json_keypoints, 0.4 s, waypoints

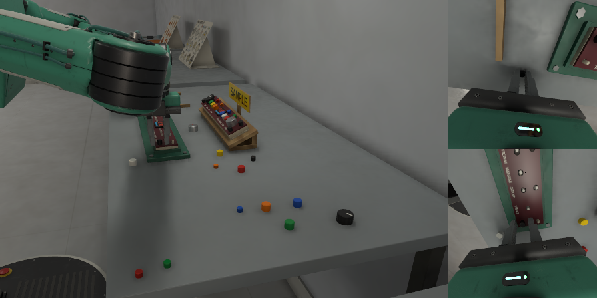R 463 -121 844, 0 0 -100, 100 -1 0, 26. L 409 288 816, 0 0 -100, 0 -100 0, 12. Base. Camera 374 -1029 1179, 26 89 -37, 96 -28 0
{"right": {"points": [462.7, -121.6, 964.4, 439.9, -121.0, 844.4, 485.6, -121.6, 844.4]}, "left": {"points": [408.8, 287.5, 936.2, 408.9, 272.0, 816.1, 408.9, 303.9, 816.3]}, "base": [0.0, 0.0, 0.000]}

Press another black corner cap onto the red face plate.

{"right": {"points": [469.1, -125.2, 991.2, 450.0, -124.0, 871.3, 487.2, -124.2, 871.1]}, "left": {"points": [410.8, 283.8, 964.0, 410.6, 273.8, 844.0, 410.6, 293.8, 844.0]}, "base": [0.0, 0.4, 0.000]}
